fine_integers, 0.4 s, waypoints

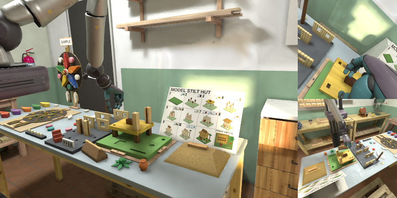R 512 -10 174, 1 1 -100, 100 -2 1, 40, tips 14 19 124, 24 75 125, 6 74 125, -10 40 66, -22 39 59. Base. Camera -244 -718 455, 82 53 -23, 54 -84 -4
51225,-973,17444,-22384,-22014,-155,4035,1443,1915,12403,2390,7453,12532,641,7446,12540,-968,4002,6574,-2165,3942,5943,0,0,0

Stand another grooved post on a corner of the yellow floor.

47667,15921,12035,-22382,-22003,16,3945,1450,1910,12400,2387,7458,12529,637,7483,12538,-973,3997,6561,-2121,3939,5882,-11,-2,0
